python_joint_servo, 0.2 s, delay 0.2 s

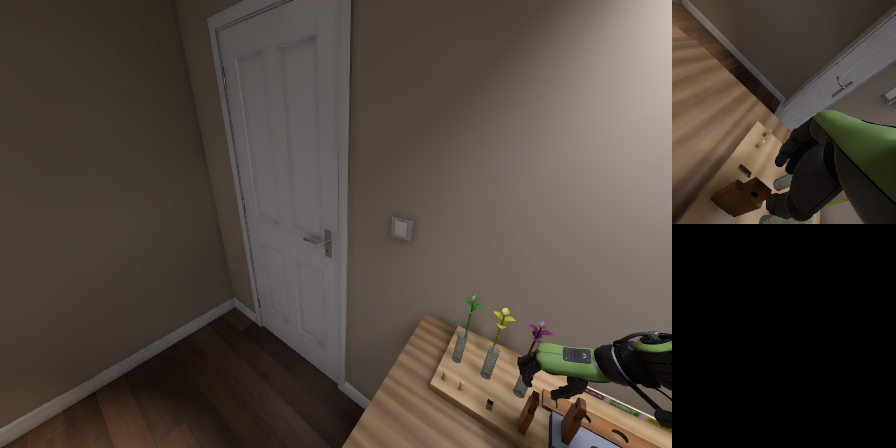R joints -44 112 82 34 68, 487 -468 171, 18 -6 -98, 63 78 7, 32, tips 15 24 125, 24 70 125, 6 70 126, -10 40 66. Torso joints 778. Base. Head -1 23. Camera 143 -3 710, 92 -2 -39, -3 -100 0
arm.servo_j([-0.771, 1.961, 1.437, 0.601, 1.194])
arm.gripper.move(0.032)
arm.move_thumb(0.015, 0.024, 0.125)
arm.move_index(0.024, 0.070, 0.125)
arm.move_middle(0.006, 0.070, 0.126)
arm.move_ring(-0.010, 0.040, 0.066)
torso.move(0.778)
base.move(0.000, 0.000, 0.000)
head.move(-0.026, 0.401)

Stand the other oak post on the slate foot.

arm.servo_j([-0.763, 1.963, 1.431, 0.617, 1.200])
arm.move_middle(0.006, 0.070, 0.125)
torso.move(0.743)
